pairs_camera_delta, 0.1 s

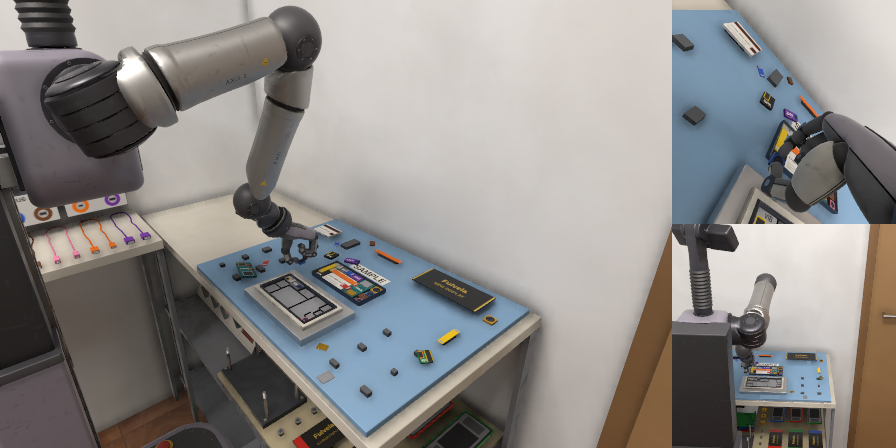R -74 84 897, 5 90 44, 85 -27 46, 5, tips 15 25 91, 15 48 92, 6 37 55, -8 34 50. Base. Camera 486, -2 -92 -40

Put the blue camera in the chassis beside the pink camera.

position x=+25 y=+36 z=-83 rotation rx=+1.9 ry=-3.1 rz=-3.0 grip=-5 thumb thumb_x=+1 thumb_y=+8 thumb_z=-3 index index_x=+1 index_y=-7 index_z=-4 middle middle_x=+0 middle_y=+1 middle_z=-2 ring ring_x=+0 ring_y=+1 ring_z=-2 | base forward=+0 left=+0 turn_left=+0.0
